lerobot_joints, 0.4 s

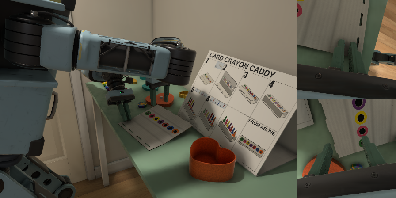R joints 97 20 -90 88 78 -85 -26, 496 -66 76, -3 0 -100, -100 -7 3, 55. L joints 65 31 -77 109 68 -50 -17, 358 -30 19, -6 -69 -72, -99 -6 14, 10. Torso joints 447. Base. Camera -2 -818 500, 46 78 -42, 86 -52 -2
{"right_j1.pos": 97.0, "right_j2.pos": 20.2, "right_j3.pos": -90.1, "right_j4.pos": 87.9, "right_j5.pos": 77.8, "right_j6.pos": -84.9, "right_j7.pos": -25.9, "right_grip.pos": 50, "left_j1.pos": 64.6, "left_j2.pos": 31.4, "left_j3.pos": -76.7, "left_j4.pos": 109.0, "left_j5.pos": 68.5, "left_j6.pos": -50.1, "left_j7.pos": -17.5, "left_grip.pos": 9, "t1.pos": 447.1, "forward.pos": 0.0, "left.pos": 0.0, "turn_left.pos": 0.0}

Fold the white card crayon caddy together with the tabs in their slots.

{"right_j1.pos": 97.6, "right_j2.pos": 17.3, "right_j3.pos": -90.5, "right_j4.pos": 79.3, "right_j5.pos": 77.8, "right_j6.pos": -82.6, "right_j7.pos": -31.4, "right_grip.pos": 0, "left_j1.pos": 64.3, "left_j2.pos": 31.0, "left_j3.pos": -77.1, "left_j4.pos": 108.1, "left_j5.pos": 68.3, "left_j6.pos": -50.2, "left_j7.pos": -17.7, "left_grip.pos": 10, "t1.pos": 448.0, "forward.pos": -0.2, "left.pos": -0.1, "turn_left.pos": 0.0}
